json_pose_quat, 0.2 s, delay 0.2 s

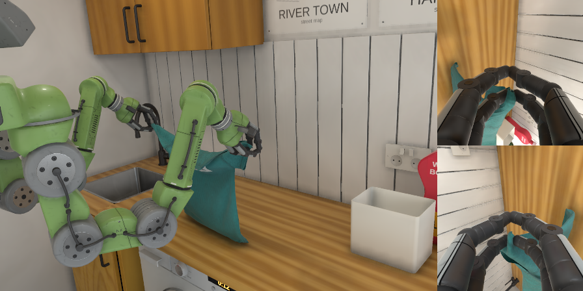R 598 -262 1263, 76 8 -65, -65 3 -76, 0, tips 18 -4 147, 18 6 148, -18 10 147, -18 -6 149. L 601 256 1264, 76 -8 -65, 65 4 76, 0, tips 18 3 147, 18 -6 149, -18 -5 148, -18 10 148. Base. Camera -171 -996 1567, 64 72 -27, 74 -67 -8
{"right": {"position": [0.598, -0.262, 1.263], "rotation": [0.324, -0.643, 0.641, -0.265], "gripper": 0.000, "thumb": [0.018, -0.004, 0.147], "index": [0.018, 0.006, 0.148], "middle": [-0.018, 0.010, 0.147], "ring": [-0.018, -0.006, 0.149]}, "left": {"position": [0.601, 0.256, 1.264], "rotation": [0.327, 0.641, 0.641, 0.266], "gripper": 0.000, "thumb": [0.018, 0.003, 0.147], "index": [0.018, -0.006, 0.149], "middle": [-0.018, -0.005, 0.148], "ring": [-0.018, 0.010, 0.148]}, "base": [0.000, 0.000, 0.000]}

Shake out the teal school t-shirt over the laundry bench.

{"right": {"position": [0.653, -0.261, 1.308], "rotation": [0.359, -0.625, 0.625, -0.301], "thumb": [0.018, 0.023, 0.130], "index": [0.018, -0.033, 0.121], "middle": [-0.018, -0.027, 0.123], "ring": [-0.018, 0.033, 0.121]}, "left": {"position": [0.653, 0.256, 1.309], "rotation": [0.360, 0.623, 0.626, 0.300], "thumb": [0.018, -0.024, 0.131], "index": [0.018, 0.034, 0.121], "middle": [-0.018, 0.032, 0.121], "ring": [-0.018, -0.028, 0.123]}}
